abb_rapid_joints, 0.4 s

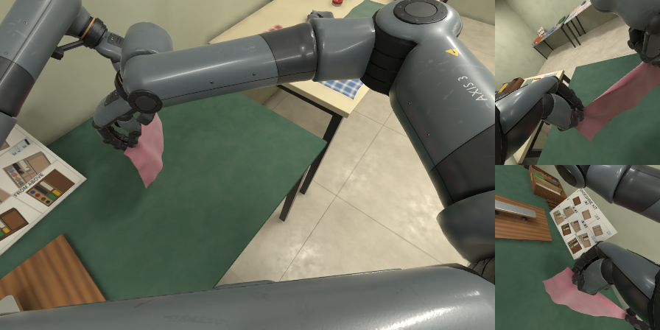R joints 88 26 -80 100 86 -45 7, 454 215 249, -1 0 -100, 6 100 0, 0, tips 18 47 120, 25 60 124, 6 55 123, -14 43 57. L joints 54 47 -30 75 97 -91 -62, 631 210 245, 0 0 -100, 4 100 0, 0, tips 18 -42 122, 24 -56 125, 6 -52 123, -14 -42 56. Torso joints 720. Base. Head -6 58. Camera 121 -7 660, 52 -5 -85, -10 -100 0
T_ROB_R: MoveAbsJ [88.4,25.8,-80.2,100.2,85.6,-45.4,7.0], vmax, fine, tool0;
T_ROB_R: g_MoveTo 0.0;
T_ROB_R: Set_thumb [18.3,46.9,119.8];
T_ROB_R: Set_index [24.7,60.2,124.3];
T_ROB_R: Set_middle [5.6,55.1,123.4];
T_ROB_R: Set_ring [-13.5,42.5,56.5];
T_ROB_L: MoveAbsJ [53.7,47.2,-30.0,75.5,97.0,-91.1,-62.2], vmax, fine, tool0;
T_ROB_L: g_MoveTo 0.0;
T_ROB_L: Set_thumb [17.6,-41.8,121.7];
T_ROB_L: Set_index [24.3,-56.1,124.8];
T_ROB_L: Set_middle [5.6,-52.0,122.5];
T_ROB_L: Set_ring [-13.5,-42.5,56.4];
Set_torso [720.4];
Set_base [0.0,0.0,0.0];
Set_head [-5.7,58.3];

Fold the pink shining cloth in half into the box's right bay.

T_ROB_R: MoveAbsJ [88.6,25.7,-80.3,100.4,85.4,-45.4,7.5], vmax, fine, tool0;
T_ROB_R: Set_thumb [20.3,61.8,112.8];
T_ROB_R: Set_index [23.7,47.4,119.4];
T_ROB_R: Set_middle [5.6,46.3,119.2];
T_ROB_R: Set_ring [-13.3,41.7,57.0];
T_ROB_L: MoveAbsJ [53.5,47.3,-29.9,75.8,97.0,-91.0,-62.1], vmax, fine, tool0;
T_ROB_L: Set_thumb [19.8,-62.0,112.6];
T_ROB_L: Set_index [23.4,-42.6,119.5];
T_ROB_L: Set_middle [5.6,-45.1,118.8];
T_ROB_L: Set_ring [-13.3,-41.7,57.0];
Set_base [-110.5,5.0,-5.3];
Set_head [-5.5,58.3];
